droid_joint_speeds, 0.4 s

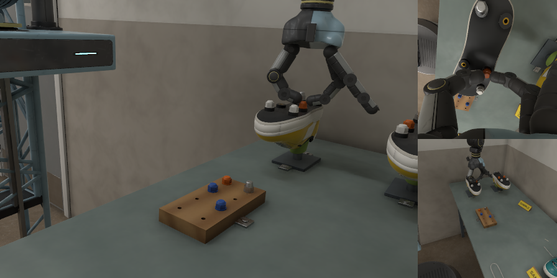R joints -39 34 -9 107 7 39 12, 596 344 953, 1 0 -100, 97 25 1, 8, tips 0 -17 159, 30 122 160, 0 14 161, -30 123 158. Torso joints 525. Camera 819 -349 1083, -52 80 -30, 83 55 6

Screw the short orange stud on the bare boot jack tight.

[-0.33, 0.04, -0.44, 0.02, 0.42, 0.03, 1.45, 1.00, 0.000, 0.003, -0.005, 0.000, -0.022, 0.019, 0.000, -0.010, -0.008, 0.000, -0.024, 0.020, 0.001]
